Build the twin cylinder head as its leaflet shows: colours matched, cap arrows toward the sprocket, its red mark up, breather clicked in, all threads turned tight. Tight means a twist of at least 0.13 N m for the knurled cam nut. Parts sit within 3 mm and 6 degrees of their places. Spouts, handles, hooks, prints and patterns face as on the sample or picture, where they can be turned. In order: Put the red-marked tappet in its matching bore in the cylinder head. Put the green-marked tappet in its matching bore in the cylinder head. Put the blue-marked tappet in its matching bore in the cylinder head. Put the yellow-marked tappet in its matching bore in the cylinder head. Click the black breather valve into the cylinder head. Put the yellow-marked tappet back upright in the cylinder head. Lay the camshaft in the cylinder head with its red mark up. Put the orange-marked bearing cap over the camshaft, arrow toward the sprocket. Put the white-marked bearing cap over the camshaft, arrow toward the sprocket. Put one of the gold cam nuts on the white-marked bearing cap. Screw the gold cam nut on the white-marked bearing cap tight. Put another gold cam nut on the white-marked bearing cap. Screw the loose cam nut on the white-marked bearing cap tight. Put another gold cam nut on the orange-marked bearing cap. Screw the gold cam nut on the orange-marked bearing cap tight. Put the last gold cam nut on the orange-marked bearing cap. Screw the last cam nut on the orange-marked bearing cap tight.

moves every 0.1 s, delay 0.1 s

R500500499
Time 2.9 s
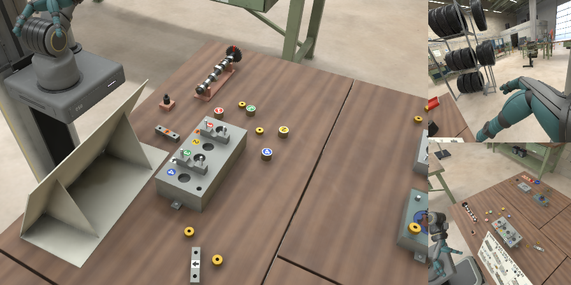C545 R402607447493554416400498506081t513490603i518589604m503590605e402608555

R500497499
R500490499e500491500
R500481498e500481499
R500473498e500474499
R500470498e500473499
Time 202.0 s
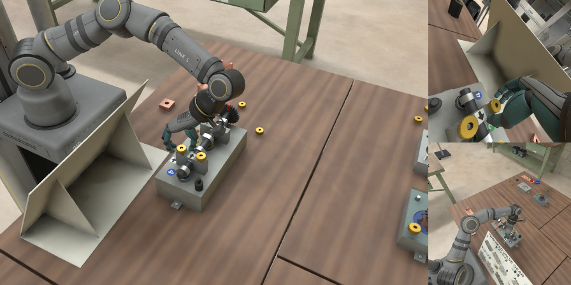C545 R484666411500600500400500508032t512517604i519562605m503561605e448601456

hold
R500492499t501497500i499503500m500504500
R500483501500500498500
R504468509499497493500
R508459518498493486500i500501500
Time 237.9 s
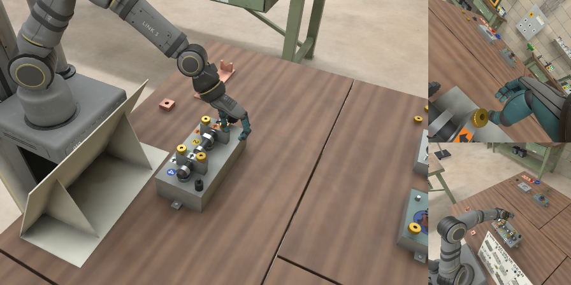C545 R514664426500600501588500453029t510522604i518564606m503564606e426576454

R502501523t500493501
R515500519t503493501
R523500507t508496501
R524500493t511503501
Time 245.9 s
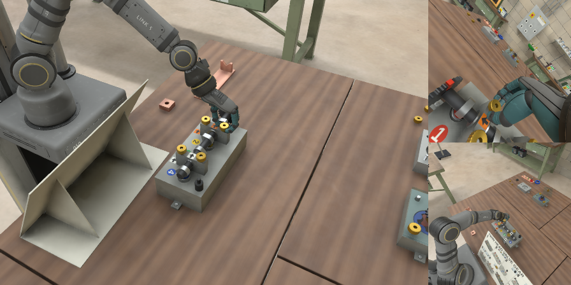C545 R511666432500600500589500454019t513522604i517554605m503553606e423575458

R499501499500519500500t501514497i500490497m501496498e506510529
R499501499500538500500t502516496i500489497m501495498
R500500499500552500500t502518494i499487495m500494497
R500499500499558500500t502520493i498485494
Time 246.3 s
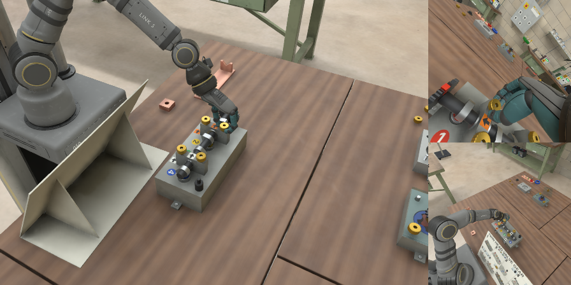C545 R511666432500600501574501433018t512523604i519554605m504552605e426580470

R500499499499560500500t503523492i498484494m500493497
R499499500499557500500t504524491i499483494
R499499500499540500500
hold
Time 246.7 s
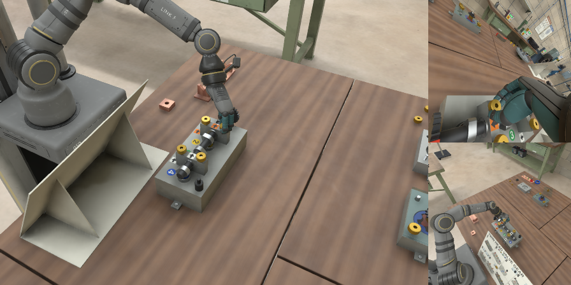C545 R511666432500600500515500401017t511523604i518553605m503552605e434593480

Rt504517495i498487495m501495498
R499500499500501500500t504516495i498488496
Rt505519494i498486495m501494498
Rt505521492i499485494
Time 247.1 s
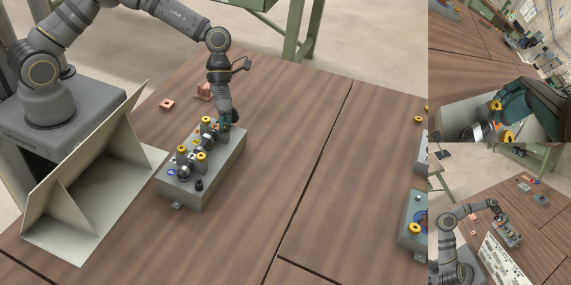C545 R511666432500600500504500400017t511523604i518553605m503553605e435594480

R499500499500503500500t505524491i499483493m500492497
R499499499500518500500
R499499499500536500500
R499499499500549500500t506523491m501493497
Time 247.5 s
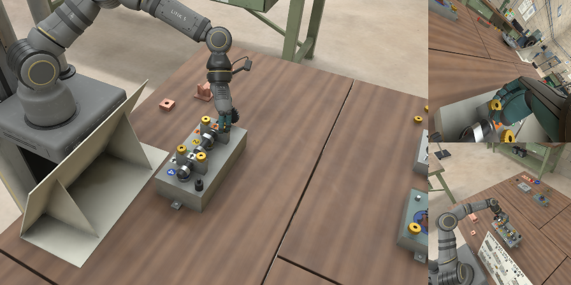C545 R511666432500600500487500401016t511524604i520552605m503552605e438598480

R499500499500551500500
R498500499501537500500
hold
R498499500t511523492
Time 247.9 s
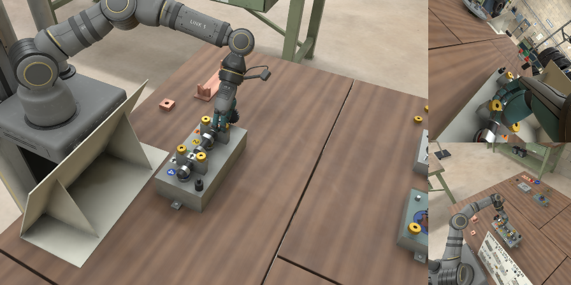C545 R511666432500600500445500417015t508524603i520551605m504553605e447607473

hold
Rt513524491
Rt510518494i497488495m500494497
Rt503506499i499496499m500498499
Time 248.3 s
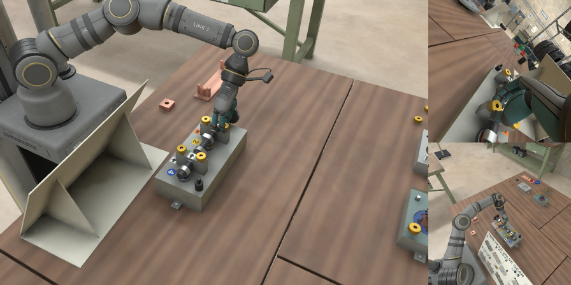C545 R511666432500600500443500418016t508524604i520551605m504553605e447608472

Rt499500500i500501500m500501500
Rt500499500m500501500
Rt500498500i500502500m500502500
R499499500500500500500t501498500i500502500m500502500
Rt501495500i500505500m500506500
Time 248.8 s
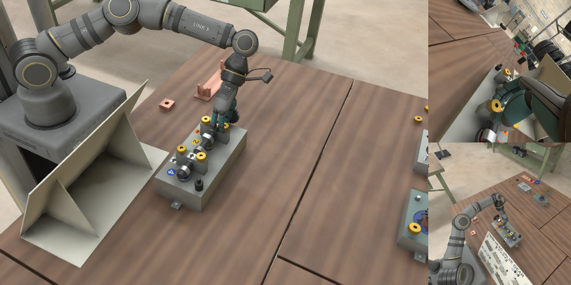C545 R510666432500600500443500418021t507521604i521555605m504555605e447607472

Rt503496500i499507500
R499500499t504497501i498506500
Ri498502500
Ri498500500
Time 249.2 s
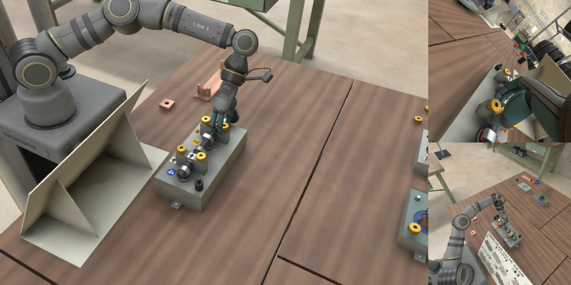C545 R510666433500600500443500418031t512517605i518561605m504561605e447607473

Rt501500500
hold
Rt501500500
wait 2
R500499498500481500500t500498500i500502500m500502500
R500499498500462500500
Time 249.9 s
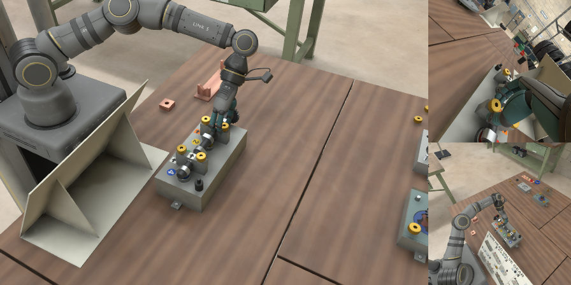C545 R511666432500600500451500413033t512517605i518562605m504562605e447607473

R500499499500446500500t500499500
R499499499500445500500
R499500500500460500500
R499500500500479500500
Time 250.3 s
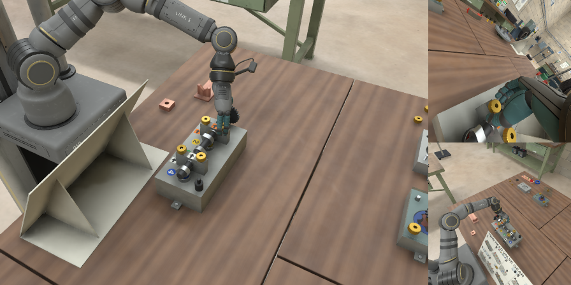C545 R510666432500600500503500400034t512516605i518563605m504563605e436594480

hold
Rt500504500i500497500m500497500
Rt500506500i500495500m500495500
R500499498500500500500t500506500i500495500
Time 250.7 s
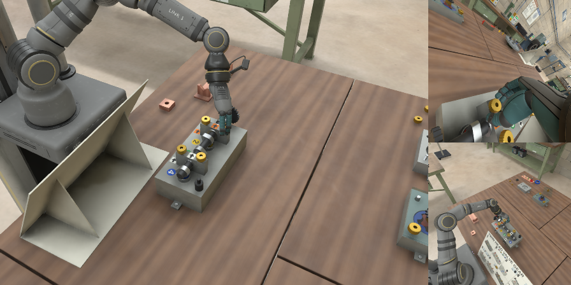C545 R510666432500600500509500400029t512519605i518561605m504560605e435593480

Rt500505500i500495500m500495500
Rt500505500i500495500m500495500
R500500499t500499500i500495500m500495500
Rt500499500i500499500m500495500
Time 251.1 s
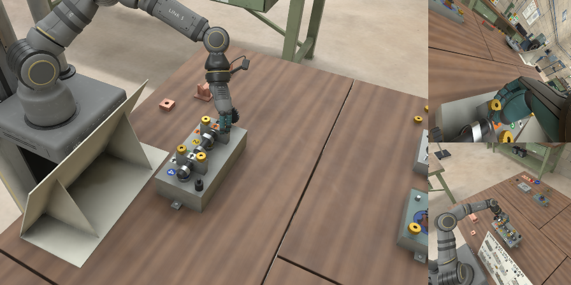C545 R511666432500600500509500400021t512522605i518555606m504554605e435593480

Rm500495500
Rt501508498i500495498m500499499
Rt502517495i499489497m500497498
R500500500500503500500t502521493i499487496m500495497
R500499499500519500500t502519494
R500499499500538500500t502519494i500487496
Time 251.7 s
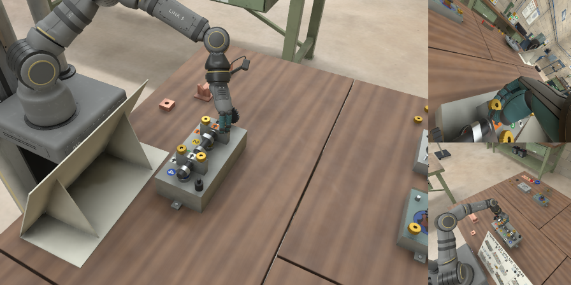C545 R511666432500600500503500400017t512524604i517554605m504553605e436594480

R499499499500553500500i500486496
R499499499500555500500t505520494m500493498
R498500499500539500500t509522493i498486495m500492497
R498500499500521501500t512524491i497485494m500491496
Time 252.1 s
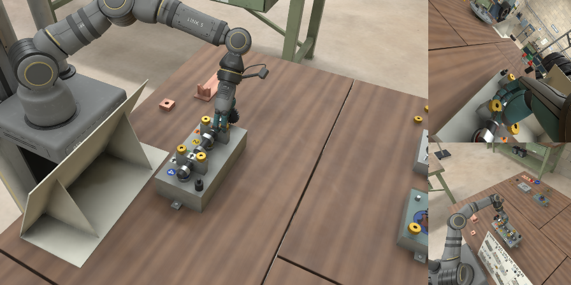C545 R511666432500600500448500415015t504525603i519552605m503553605e446606473

R498499500t515524491m500491496
Ri498485494
Rt516525491
Rt513519494i498488495m501494497
Rt504506499i499496499m500498499
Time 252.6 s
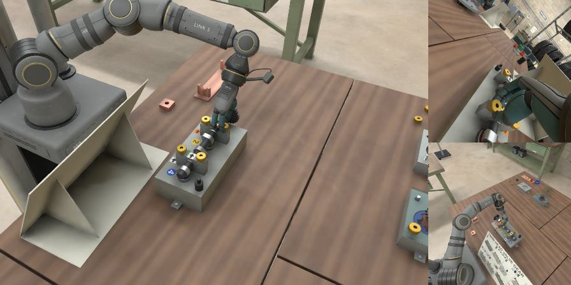C545 R511666432500600500442499418015t505525603i519553605m503553605e448608472

Rt499499500i499500500m500501500
Rt500499500i499501500m500501500
Rt500498500i499502500m500502500
Rt501498500i500502500m500503500
Rt502494500i500505500m500506500
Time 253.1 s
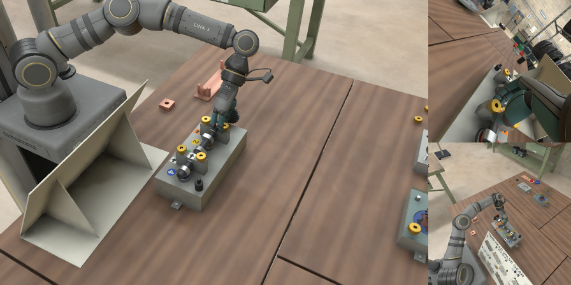C545 R510666432500600500442499418020t504523604i519556606m503555605e448608472

Rt505494500i499506499m500506500
Rt506496501
Rt506498501i499502500
hold
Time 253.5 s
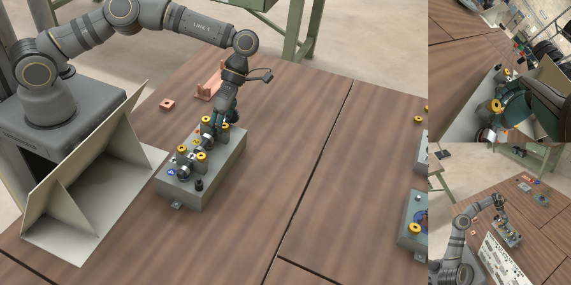C545 R510666432499600500442500418032t510517604i518561605m503561605e448608472

hold
R500493499t501501500
R499484499500500499500
R498470499499500497500
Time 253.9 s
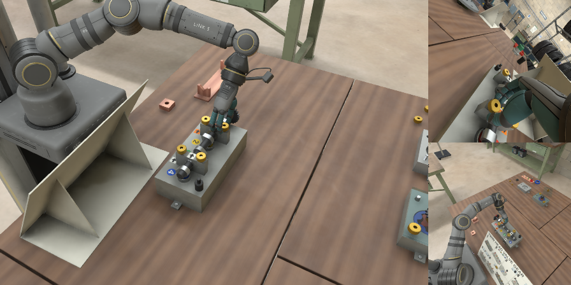C545 R511664432500600500442500418031t512518604i518561605m503561605e447607472

R494459500497500496500t501500500
R489450502495500493500
R483445503493500490500e469466522
R475444505492500488500
